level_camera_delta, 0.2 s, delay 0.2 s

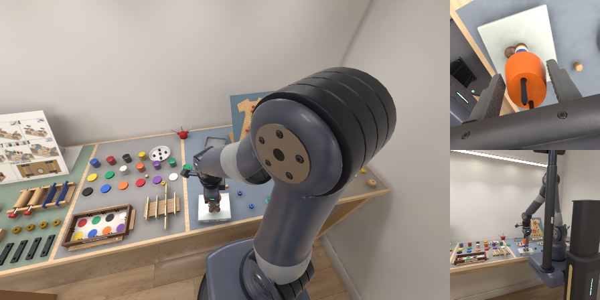R -45 595 305, 0 100 5, -7 -5 100, 55. Base. Camera 700, 0 74 67, 100 0 0

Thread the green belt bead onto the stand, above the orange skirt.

R494450503501502503497 B500500500
